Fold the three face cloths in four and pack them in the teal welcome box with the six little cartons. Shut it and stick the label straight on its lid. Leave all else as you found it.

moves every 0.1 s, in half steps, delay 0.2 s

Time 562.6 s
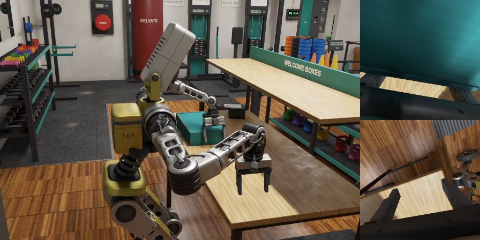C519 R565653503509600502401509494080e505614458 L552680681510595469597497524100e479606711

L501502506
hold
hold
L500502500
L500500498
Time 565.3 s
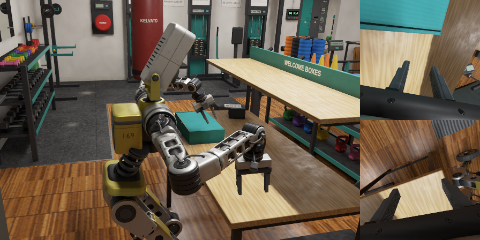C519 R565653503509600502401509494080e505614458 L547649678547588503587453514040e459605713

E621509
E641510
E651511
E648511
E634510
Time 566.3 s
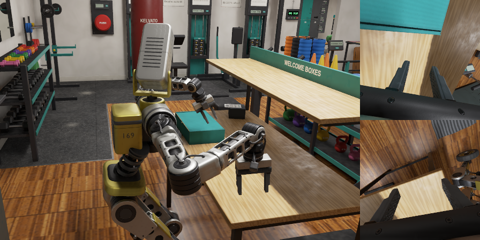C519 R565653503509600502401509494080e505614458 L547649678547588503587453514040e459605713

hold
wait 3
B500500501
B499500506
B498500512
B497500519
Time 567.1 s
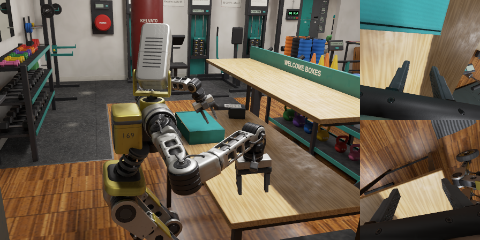C519 R565653503509600502401509494080e506614458 L547649678547588503587453514040e458605713

B495500526
L500500502 B494500534
L498500502 B493500540
R500500502 B493500546
B492499551
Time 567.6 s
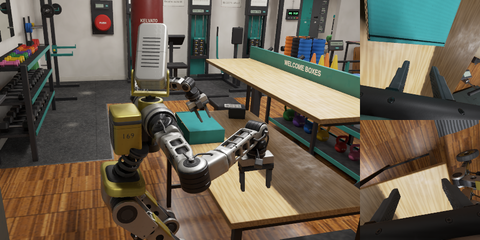C519 R569653511508600502401509486080e513614461 L537649684547588506586453521040e446605711

L500500500500498500500 B490499557
R500500500 B489499562
L498500500 B489500567
B489499571
B488499575
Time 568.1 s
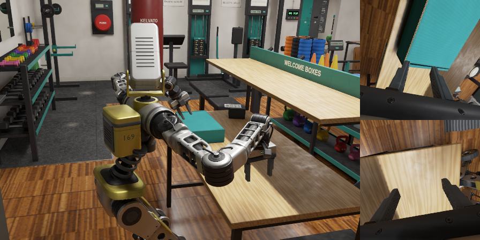C519 R576653531508600504406509467080e532614472 L511649695545588516580453538040e416606704

R500500500 B487499578
B486499581
B486499583
R500500500 B486499584
B486499585
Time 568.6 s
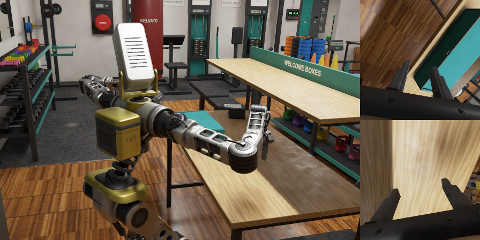C519 R580653563506600506419509442080e554614493 L471650701538588528566453559040e378606683

B486499586
B486499586
B485499585
B486499584
B486499582
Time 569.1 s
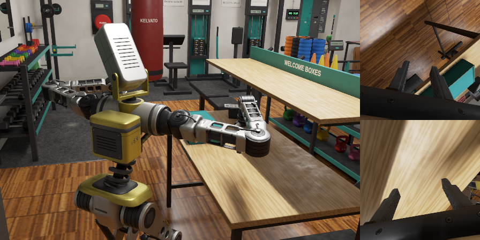C519 R573653597504600508441509420080e570613523 L426650694528588538544453576040e343606648

L500500500 B487499579
B487499576
B488499573
B488499570
B489499565
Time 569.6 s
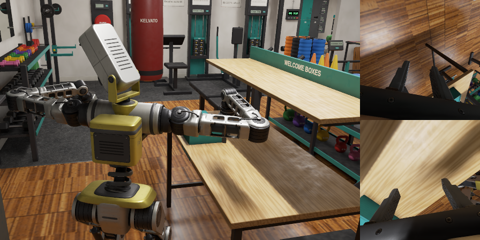C519 R556653626502600509468509406080e576613554 L388650675515588545519453586040e322606606

B490500560
B491500554
B492500549
R502500499 B493499543
R502500500 L500500502 B494499536
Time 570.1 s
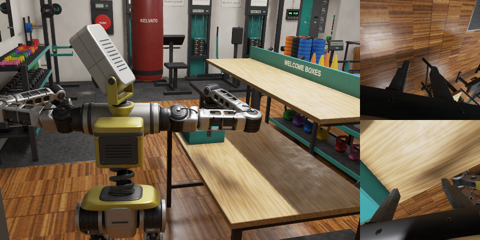C519 R538653645500600509491509401080e574613579 L362650652504588547499453588040e315606570

B495500529
L502500502 B496500523
B498500517
R502500498 B499500510
B501500503
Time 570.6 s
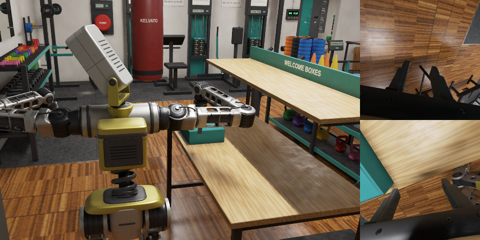C519 R527653653499600509504509400080e571614592 L351650638498588547487453587040e315606551

B505500500
B513500499
B522500500
B530500500
B538500500
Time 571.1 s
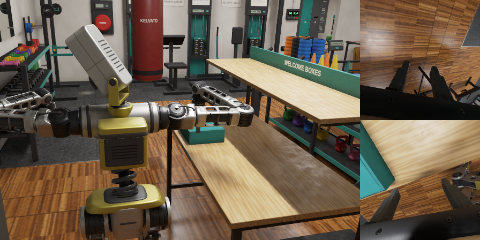C519 R525653656498600509505509401080e570614596 L350649638497588547486453587040e314605551

B544500500
B550500500
B556500500
B561500499
B565500499
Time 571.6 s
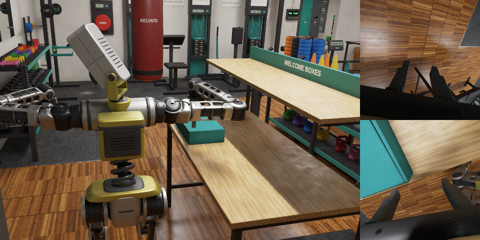C519 R520653676498600509505509401080e565614616 L345649659497588547486453587040e309605571

B568500500
B570500500
B572500500
B573500499
B572500499
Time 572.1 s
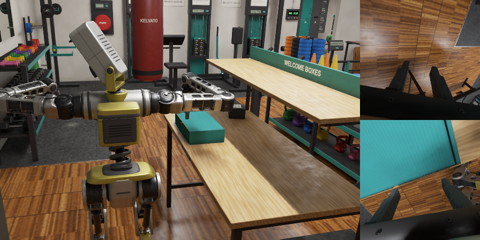C519 R512653710498600509505509401080e557614650 L337650693497588547486453587040e301605605

B570500500
L500500500500502500500 B568500500
B565500500
B561500499
B556500500
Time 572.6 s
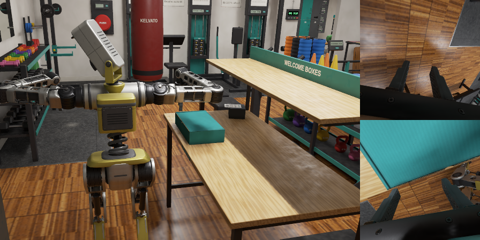C519 R503653747498600509505509401080e548614687 L328650731498588547487453587040e293605643

B550500500
B544500500
B537500499
B530500500
B522500500
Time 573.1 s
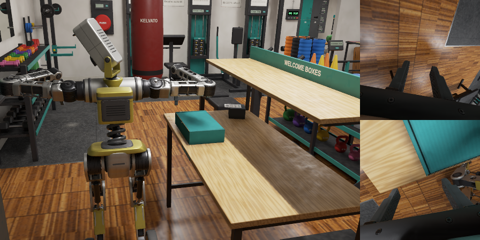C519 R496653777498600509505509400080e540614719 L321650761498588547487453587040e285605675

B514500500
hold
B501500497
B500500491
B501500484
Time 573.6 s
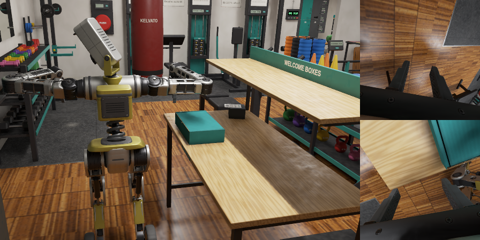C519 R494653786498600509505509400080e539614725 L319650769498588547487453587040e283606681

B501500477
R502500500 B501500470
L502500502 B502500463
B503500457
B503500452
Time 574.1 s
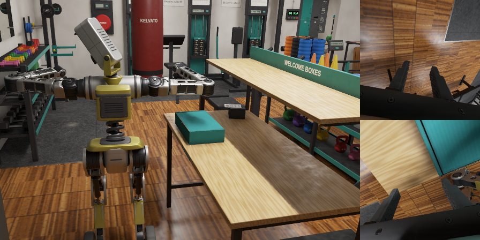C519 R501653780499600509498509400080e541614717 L325650776501588547493453588040e283606690

B502500446
R501500498 B502500440
B503500435
B503500431
B503499427
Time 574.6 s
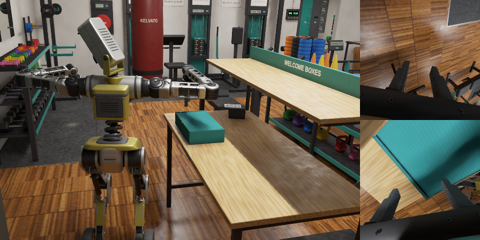C519 R517653763501600509480509403080e545614694 L344650792510588546510453588040e287605716

L502498499 B504499424
B504500421
L501500502 B504500418
B503500416
B503500415
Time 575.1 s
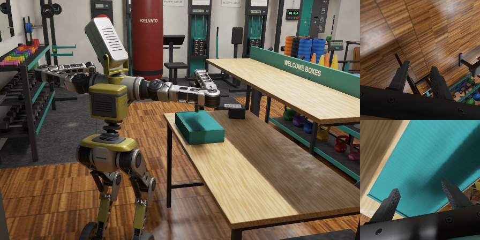C519 R535653734503600508454509412080e542614660 L376650809522588542533453582040e300605752

B504500414
B504500414
B504499415
B504499416
B504500417
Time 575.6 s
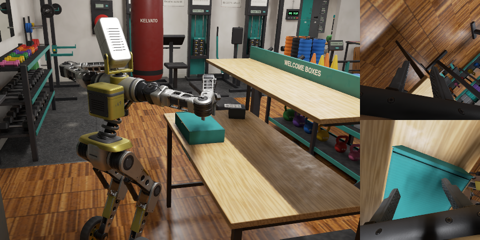C519 R544653696505600507428509431080e527614623 L417650818534588533557453567040e327605787

B503500419
B503500422
B503500426
B504500429
B503500433
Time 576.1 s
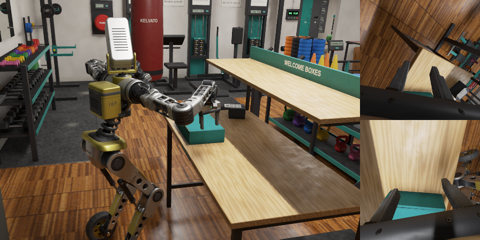C519 R541653659507600505411509456080e503614594 L456650813542588521575453547040e361605811

B503500438
R500500500 L498500500 B502499444
B502499449
B502500455
B502500461
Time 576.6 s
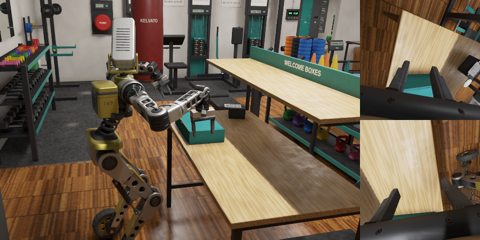C519 R531653631508600503403509478080e479614577 L485650800546588510584453528040e393605821

R500500502 L498500502 B502500467
B501500474
B501500481
B500500488
R502500502 L500500502
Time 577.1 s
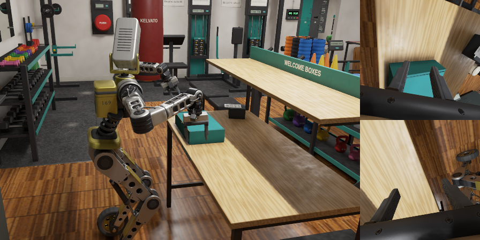C519 R522653616509600502401509492080e463614570 L500650790547588504587453516040e412605824

hold
hold
hold
hold
E494500
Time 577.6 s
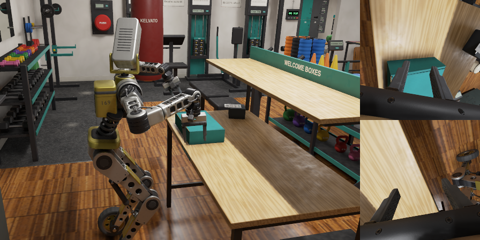C519 R521653614509600502401509494080e461614569 L502650789547588503587453514040e414605824

E474501
E443503
E409505
E380506
E361507
E356507
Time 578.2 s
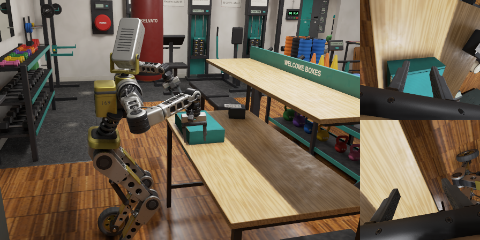C519 R521653614509600502401509494080e461614569 L502650789547588503587453514040e414606824

E363506
E384505
E415504
hold
hold
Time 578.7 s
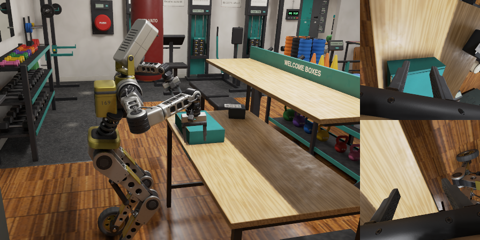C519 R521653614509600502401509494080e461614569 L502650789547588503587453514040e414606824

hold
hold
hold
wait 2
R500502500 L500502500
R500512500e500512500 L500512500e500512500
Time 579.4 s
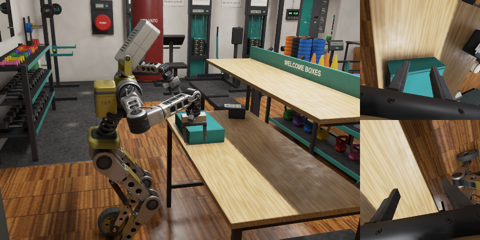C519 R521653614509600502401509494080e461614569 L502650789547588503587453514040e414605824

R500530500e500530500 L500530500e500530500
R500544500e500542500 L500546500e500542500
R500550500e498544499 L500550500e500544500
R500548500e498542499 L500548500e500544500
R500542500e500542500 L500542500e500542500
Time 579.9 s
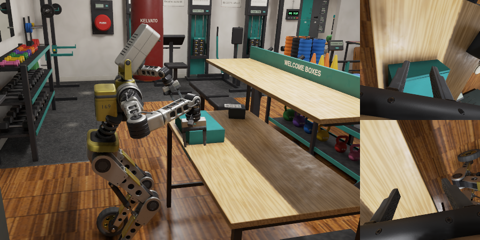C519 R521660614509600502401509494080e461619569 L502657789547588503587453514040e414611824

R500530500e502540501 L500528500e500540500
Re502524501 L500512500
hold
hold
hold
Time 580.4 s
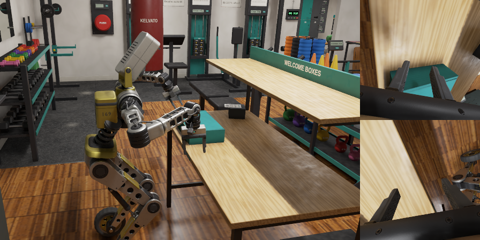C519 R521668614509600502401509494080e461629569 L502664789547588503587453514040e414621824

hold
L514500525501502492500
L530498549502506484500
L545496570501510477500
L554496580503510471497
L558496580504510469500
